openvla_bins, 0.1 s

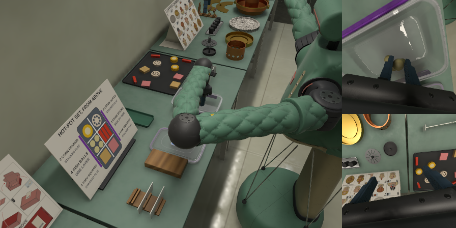R 215 -639 1767, 0 75 67, -26 65 -72, 110. L 150 -62 1519, 0 75 67, 50 58 -65, 26. Base. Camera 1863, 0 -74 -67

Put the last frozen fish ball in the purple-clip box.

128 128 128 128 128 128 255 128 135 134 128 128 128 53 128 128 128
